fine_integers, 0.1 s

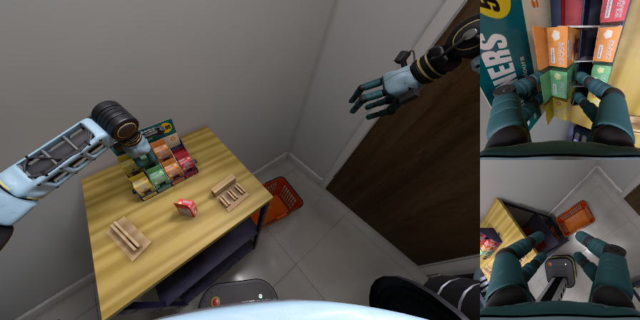R 531 -418 290, 39 25 -88, -14 -93 -33, 44, tips 19 -30 131, 19 30 132, -19 30 131, -19 -30 131. L 553 282 138, 37 20 -91, -80 -43 -42, 44, tips 19 30 131, 19 -30 131, -19 -30 131, -19 30 131. Base. Camera 130 -9 575, 64 -7 -77, -10 -99 0
53118,-41782,29000,-27740,2951,-5396,4440,1870,-3024,13115,1857,3036,13154,-1857,2978,13116,-1857,-2986,13109,55329,28168,13753,-23700,14093,-3129,4368,1852,2997,13104,1857,-2991,13104,-1857,-3010,13128,-1857,2999,13109,0,0,0

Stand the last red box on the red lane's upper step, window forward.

53130,-41798,28986,-27738,2951,-5394,4495,1870,-3104,13112,1857,3110,13156,-1857,2999,13115,-1857,-3061,13107,55340,28116,14003,-23700,14093,-3129,4461,1852,3033,13106,1857,-3098,13106,-1857,-3072,13125,-1857,3055,13111,1,-4,0
